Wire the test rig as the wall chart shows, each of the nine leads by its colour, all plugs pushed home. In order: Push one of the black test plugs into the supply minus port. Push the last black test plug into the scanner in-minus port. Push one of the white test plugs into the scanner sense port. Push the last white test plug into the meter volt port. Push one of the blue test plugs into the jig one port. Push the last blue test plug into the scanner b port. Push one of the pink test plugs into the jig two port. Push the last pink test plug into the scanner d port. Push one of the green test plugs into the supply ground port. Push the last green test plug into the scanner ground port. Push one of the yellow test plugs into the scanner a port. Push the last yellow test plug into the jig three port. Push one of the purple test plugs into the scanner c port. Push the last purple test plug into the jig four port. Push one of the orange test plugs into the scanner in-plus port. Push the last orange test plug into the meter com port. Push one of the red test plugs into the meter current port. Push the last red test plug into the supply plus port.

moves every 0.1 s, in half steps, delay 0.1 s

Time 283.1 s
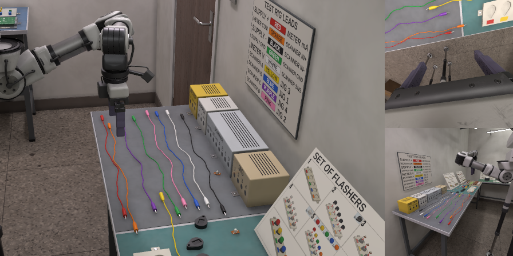C528 R457660551500600499529499404110e443620639

hold
B503498505
B512492518
B524484535
B535478551
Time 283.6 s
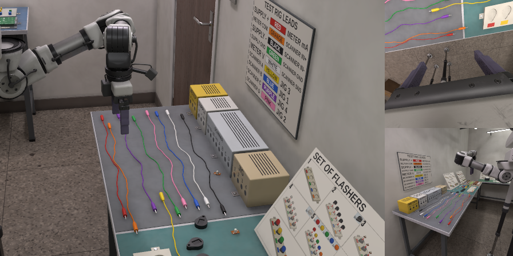C528 R459659554500600499531499405110e444620641

B543474561
B546473565
B544474563
B537477555
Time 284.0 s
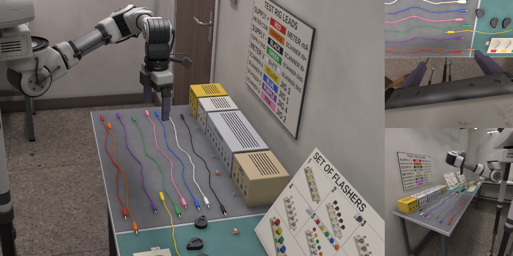C528 R485660578500600499548499412110e452620658

B528482542
B517489526
hold
hold
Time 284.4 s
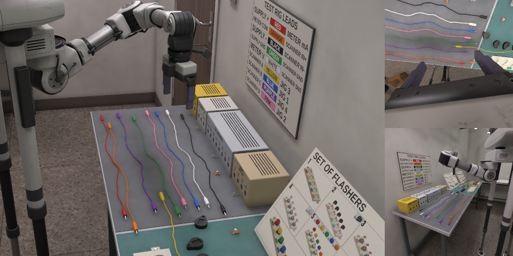C528 R497660595500600499557499418110e456620673

hold
hold
hold
hold
